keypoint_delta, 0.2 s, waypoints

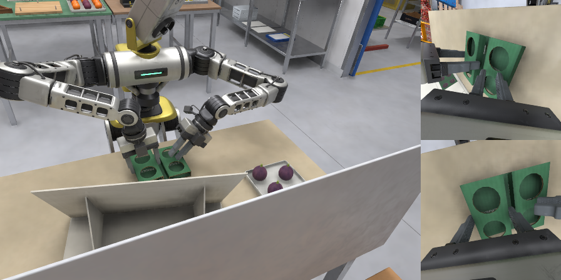R -160 682 744, 15 99 7, 90 -17 41, 74. L -67 669 787, -61 74 -29, 67 67 31, 23. Base. Camera 712, 4 61 79, 100 -7 0

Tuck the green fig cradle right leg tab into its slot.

R504501501499499499491505496 L498508499504504503497498500
